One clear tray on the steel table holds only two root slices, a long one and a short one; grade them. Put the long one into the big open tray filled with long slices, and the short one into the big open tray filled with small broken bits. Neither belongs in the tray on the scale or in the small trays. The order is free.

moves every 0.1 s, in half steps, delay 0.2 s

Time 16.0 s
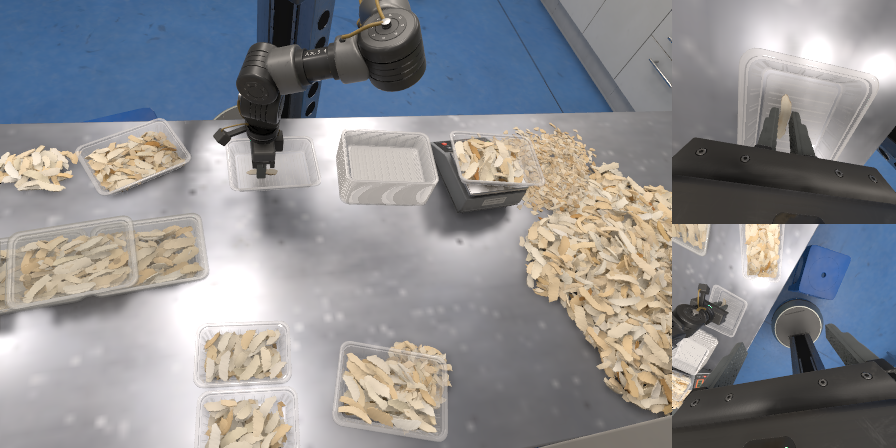C556 R438620464500600500417500556110e412539528 L491713420500600501482499598015e544614412

L501500502500500500500
hold
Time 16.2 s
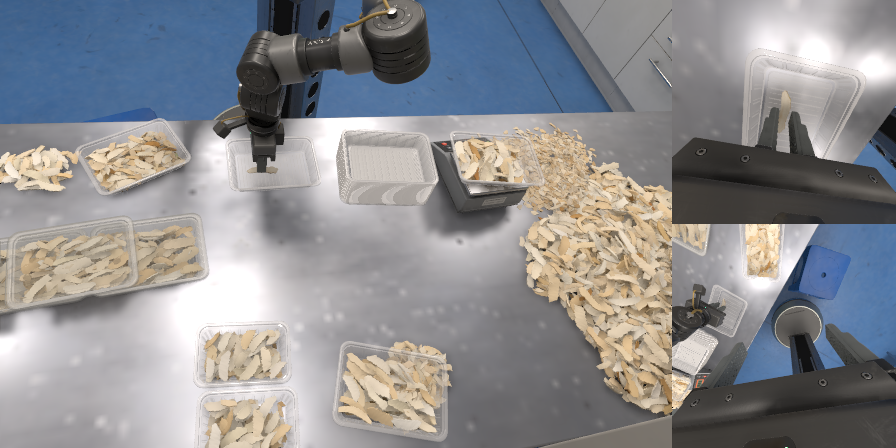C556 R438620464500600500417500556110e412538528 L491710420500600500482500598015e544612412

hold
hold
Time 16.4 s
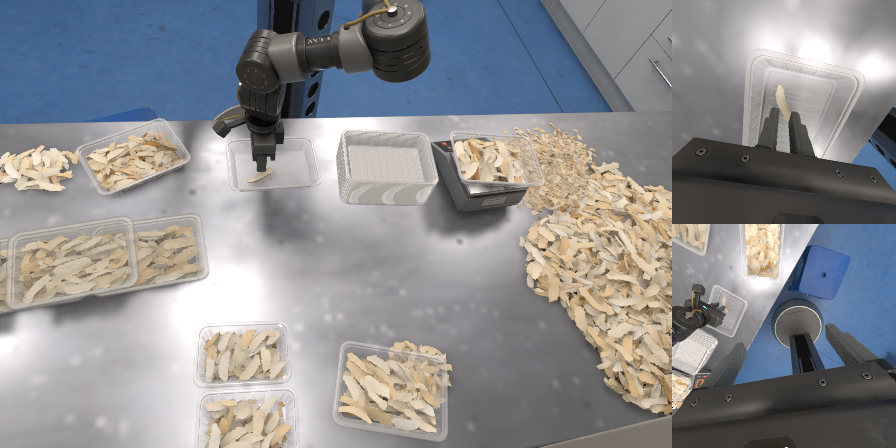C556 R438620464500600500417500556110e412539528 L491710420500600500482500598015e544613412

hold
hold
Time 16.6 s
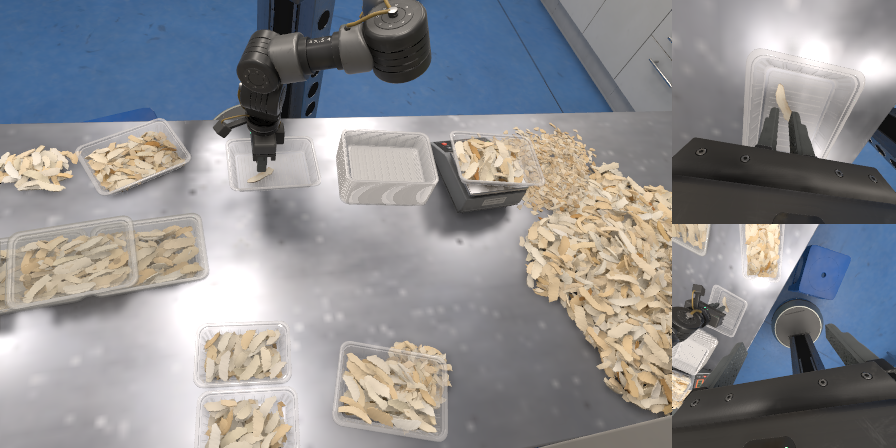C556 R438620464500600500417500556110e412538528 L491710420500600500482500598015e544613412

hold
hold
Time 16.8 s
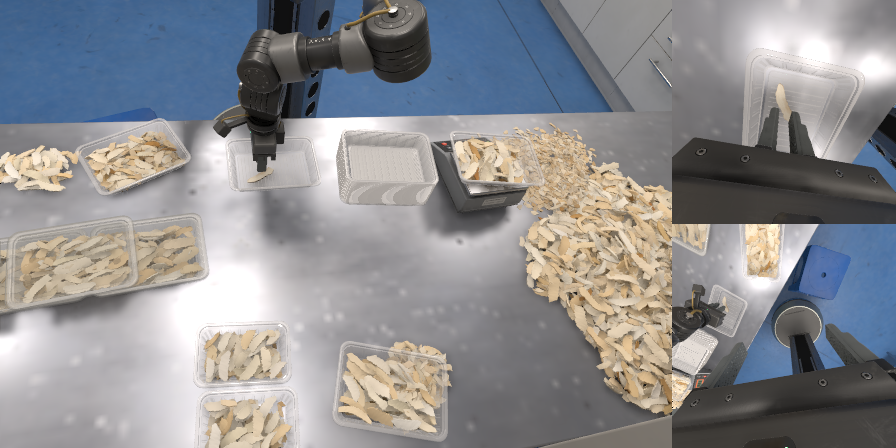C556 R438620464500600500417500556110e412538528 L491710420500600500482500598015e544613412

hold
hold
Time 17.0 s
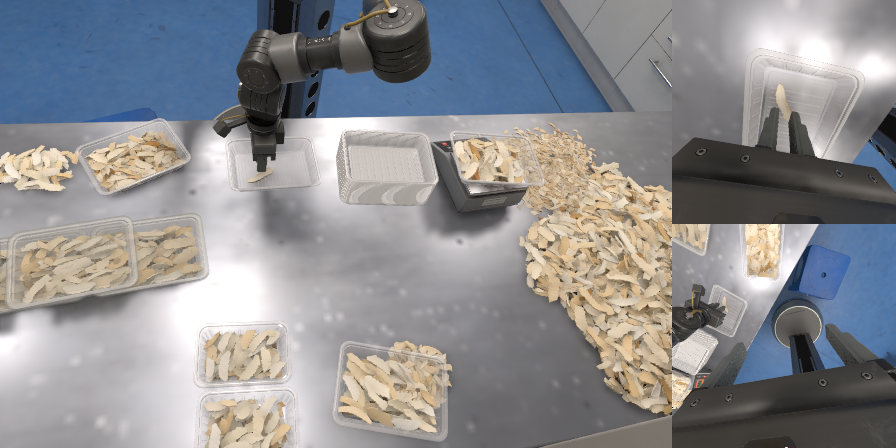C556 R438620464500600500417500556110e412538528 L491710420500600500482500598015e544613412

hold
hold
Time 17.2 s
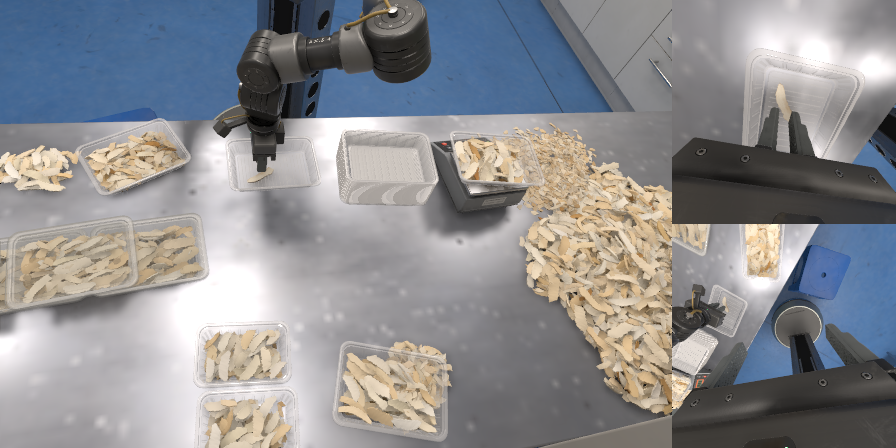C556 R438620464500600500417500556110e412538528 L491710420500600500482500598015e544613412

hold
hold
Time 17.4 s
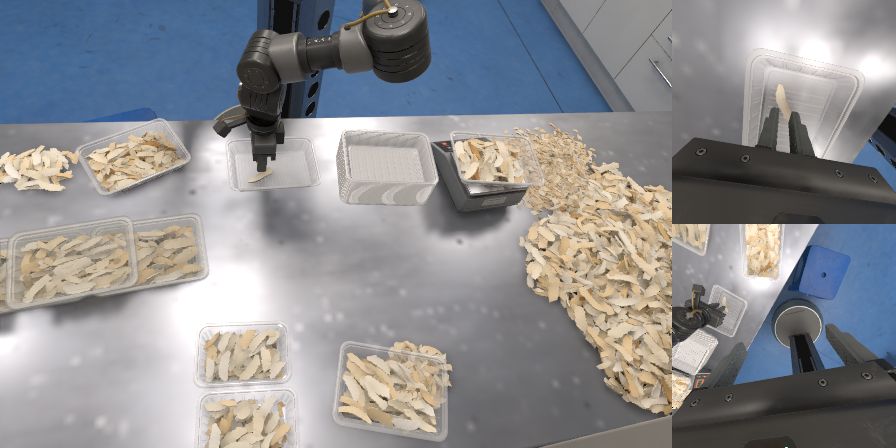C556 R438620464500600500417500556110e412538528 L491710420500600500482500598015e544613412

hold
hold
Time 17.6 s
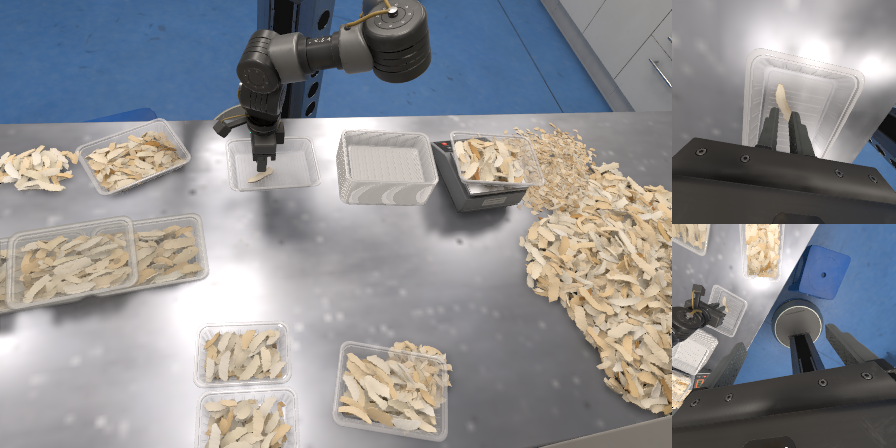C556 R438620464500600500417500556110e412538528 L491710420500600500482500598015e544613412

hold
hold
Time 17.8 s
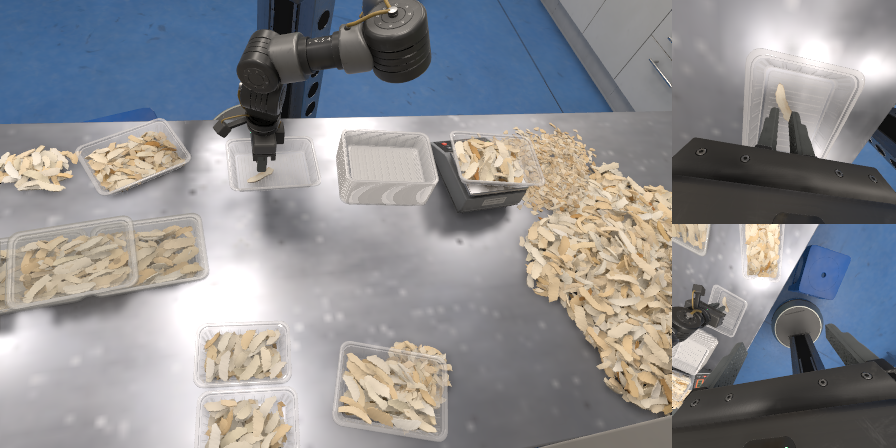C556 R438620464500600500417500556110e412538528 L491710420500600500482500598015e544613412

hold
hold
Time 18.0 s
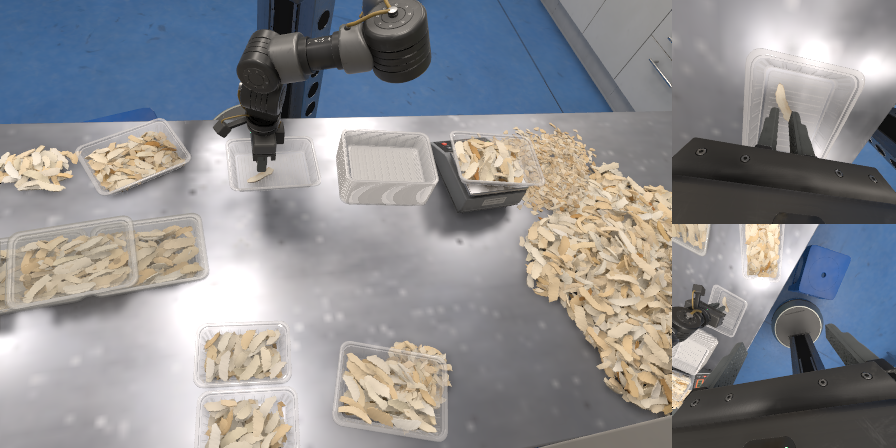C556 R438620464500600500417500556110e412538528 L491710420500600500482500598015e544613412

hold
hold
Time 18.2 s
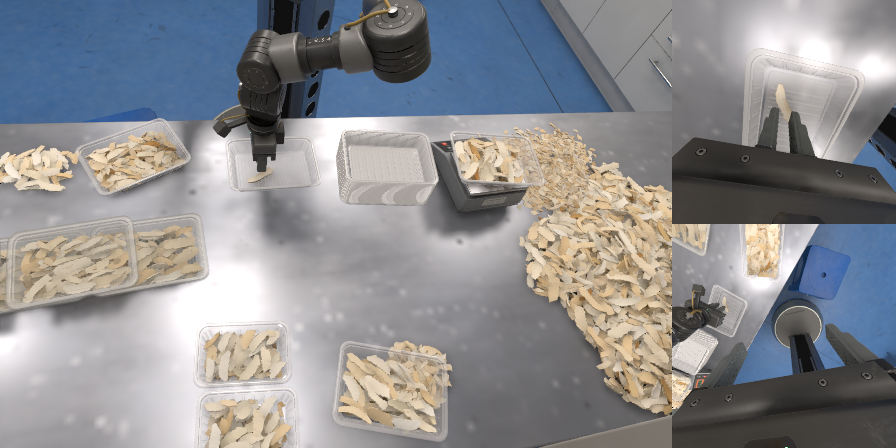C556 R438620464500600500417500556110e412538528 L491710420500600500482500598015e544613412

hold
hold
hold
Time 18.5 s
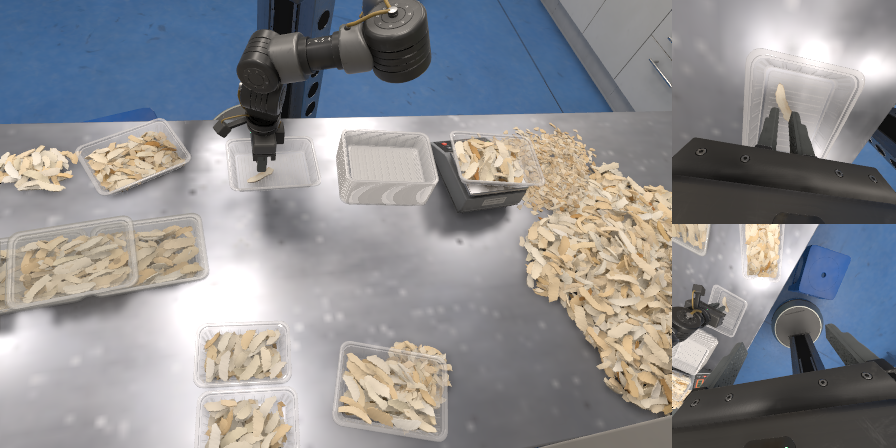C556 R438620464500600500417500556110e412538528 L491710420500600500482500598015e544613412

hold
hold
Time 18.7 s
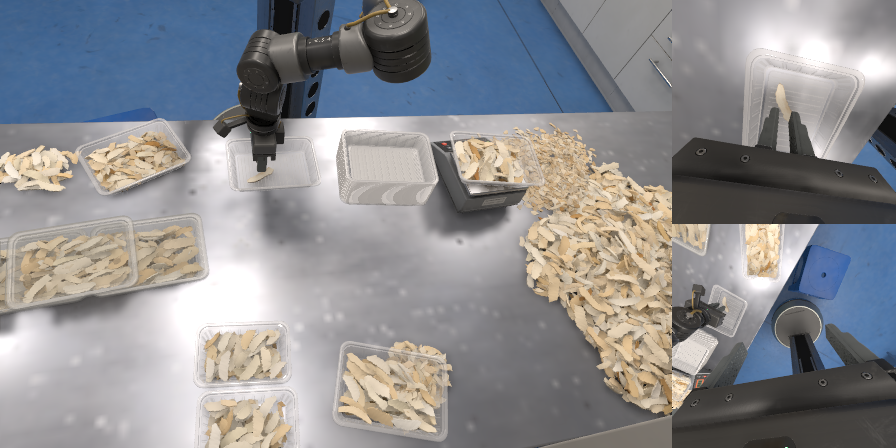C556 R438620464500600500417500556110e412538528 L491710420500600500482500598015e544613412

hold
hold
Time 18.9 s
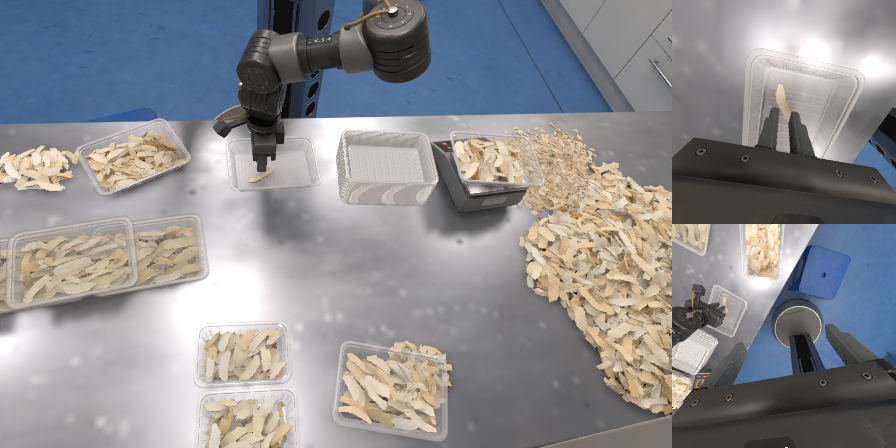C556 R438620464500600500417500556110e412538528 L491710420500600500482500598015e544613412

hold
hold
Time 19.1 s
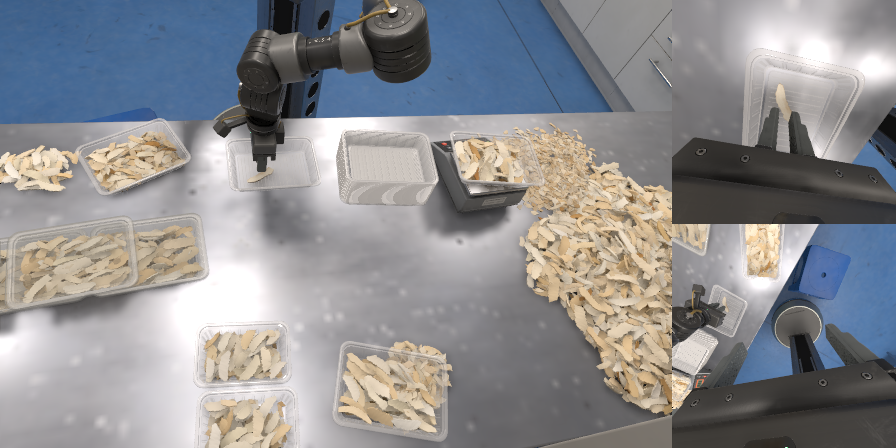C556 R438620464500600500417500556110e412538528 L491710420500600500482500598015e544613412

hold
hold
